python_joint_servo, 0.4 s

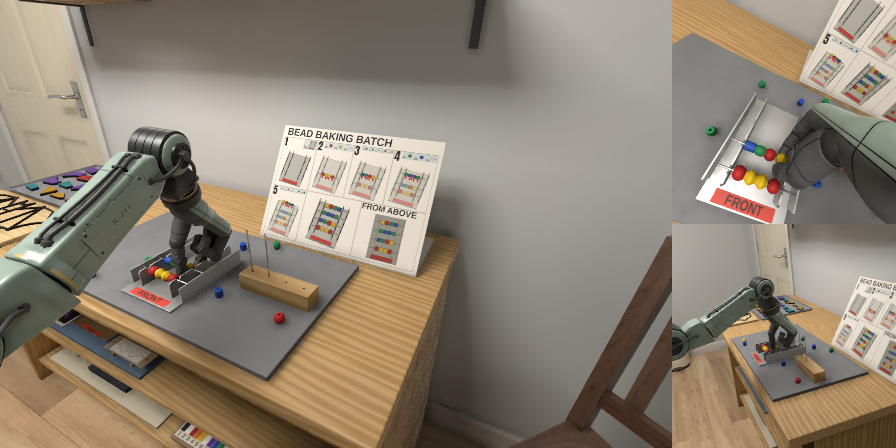R joints 2 10 104 3 -95 19, 571 31 812, -27 25 -93, 91 -25 -33, 4, tips 20 40 148, 21 74 150, 9 54 76, -13 52 68. Torso joints 636. Base. Camera 90 -430 1208, 85 27 -45, 30 -95 1
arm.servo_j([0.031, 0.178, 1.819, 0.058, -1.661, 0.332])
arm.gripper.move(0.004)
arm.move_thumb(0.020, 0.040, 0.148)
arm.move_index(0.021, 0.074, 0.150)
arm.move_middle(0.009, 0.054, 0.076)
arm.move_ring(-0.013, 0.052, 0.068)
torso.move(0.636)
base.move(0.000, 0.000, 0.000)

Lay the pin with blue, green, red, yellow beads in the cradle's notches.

arm.servo_j([0.041, 0.176, 1.821, 0.062, -1.662, 0.323])
arm.gripper.move(0.006)
arm.move_thumb(0.019, 0.040, 0.148)
arm.move_index(0.021, 0.075, 0.150)
